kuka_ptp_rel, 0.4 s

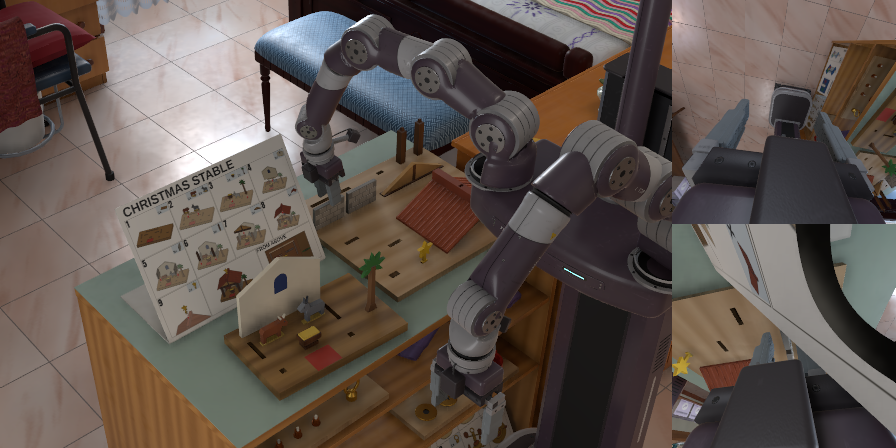R joints 77 63 13 80 -25 29 -53, 114 -625 98, -21 0 -98, -3 -100 1, 33. L joints -6 43 -3 96 0 44 5, 510 144 293, 0 0 -100, 0 -100 0, 94. Torso joints 829. Base. Camera 1380 829 1523, -52 -59 -62, -75 66 0

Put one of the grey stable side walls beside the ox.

R: PTP_REL {A1 0.22, A2 3.77, A3 -0.26, A4 -3.09, A5 0.72, A6 -0.01, A7 -0.84}
L: PTP_REL {A1 0.08, A2 -0.02, A3 0.02, A4 0.05, A5 0.04, A6 -0.06, A7 -0.10}
